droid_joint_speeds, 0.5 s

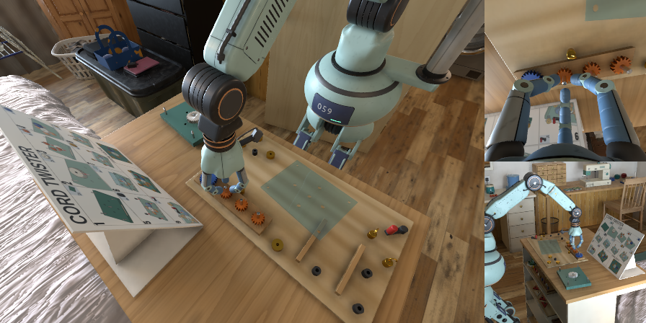R joints 5 41 86 1 45 -51, 552 -47 863, 1 0 -100, 69 72 1, 20, tips 0 -18 146, 16 9 147, -15 9 147. Torso joints 270. Base. Camera 741 173 1306, -47 -42 -78, -64 76 -2

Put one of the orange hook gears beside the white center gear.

[0.00, 0.04, 0.00, 0.00, -0.04, 0.00, 0.86, 0.000, 0.000, 0.000, 0.000, 0.000, 0.000, 0.000, 0.000, 0.000, 0.000, 0.000, 0.000, 0.000]
